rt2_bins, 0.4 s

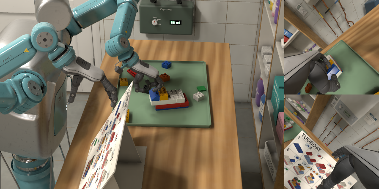R 370 -392 321, 0 0 -100, 100 0 0, 96, tips 15 -12 123, 21 106 124, 4 106 125. L 489 28 81, 2 0 -100, -99 -16 -2, 14, tips 18 -26 107, 17 -67 108, 6 -44 74. Base. Camera 620 -1457 1036, -9 84 -54, 100 10 -1

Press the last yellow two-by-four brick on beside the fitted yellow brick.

0 128 128 128 128 128 128 0 128 128 128 128 128 128 128 128 128 75 91 111 128 131 113 216 128 128 128 128 128 128 128 128 128 128 128 128
